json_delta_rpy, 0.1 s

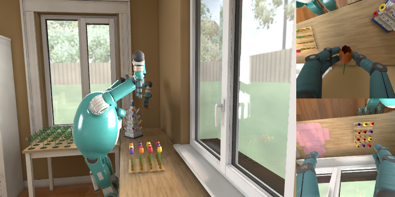R 287 -418 557, 0 0 -100, 0 100 0, 126, tips 0 -75 146, 12 74 147, -12 74 147. L 399 337 371, -16 -25 -96, 19 94 -27, 24, tips 0 22 145, 12 -19 146, -12 -20 146. Base. Camera 217 -1606 656, 10 99 -10, 99 -11 -2

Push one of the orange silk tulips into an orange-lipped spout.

{"left": {"position": {"x": -6.2, "y": 27.4, "z": 8.4}, "rotation": {"roll": 2.0, "pitch": -1.1, "yaw": -4.8}, "grip": 0.08}}
